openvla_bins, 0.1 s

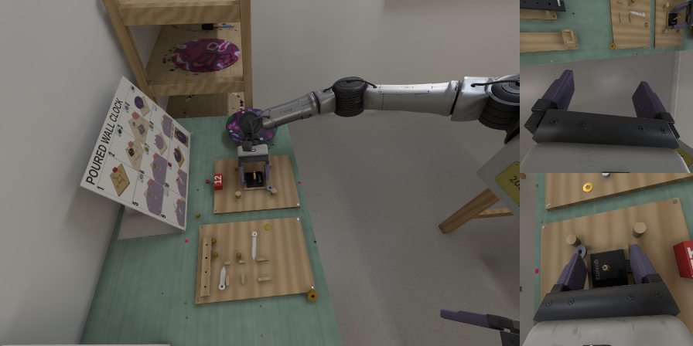R -17 14 790, 8 100 2, -99 8 -7, 70. L 254 240 303, -50 26 83, 19 -90 39, 94. Base. Camera 659, 1 -62 -79

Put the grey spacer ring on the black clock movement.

128 123 122 128 128 128 189 128 128 128 128 128 128 255 128 128 128
